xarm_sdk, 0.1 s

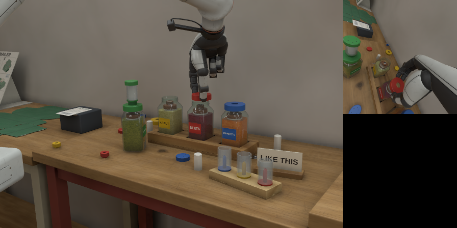R 571 -457 173, 2 0 -100, 94 34 2, 51, tips 21 27 177, 34 99 178, 9 100 178, -14 60 79, -31 60 72. Base. Camera -568 -696 393, 93 27 -24, 27 -96 -3
arm.set_servo_cartesian([570.6, -457.2, 172.7, 178.9, 0.4, 110.0])
arm.set_gripper_position(318)
arm.move_thumb(20.9, 27.2, 176.7)
arm.move_index(33.7, 99.2, 177.6)
arm.move_middle(9.1, 99.9, 178.0)
arm.move_ring(-13.9, 59.9, 79.4)
arm.move_little(-31.1, 59.7, 72.0)
base.move(0.0, 0.0, 0.0)

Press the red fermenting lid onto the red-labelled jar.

arm.set_servo_cartesian([570.8, -456.2, 173.4, 178.9, 0.4, 110.0])
arm.set_gripper_position(225)
arm.move_thumb(22.4, 45.8, 173.7)
arm.move_index(32.5, 90.5, 175.9)
arm.move_middle(8.9, 91.2, 175.4)
arm.move_ring(-14.1, 60.2, 79.2)
arm.move_little(-30.6, 59.7, 71.8)
base.move(0.3, -0.1, 0.0)
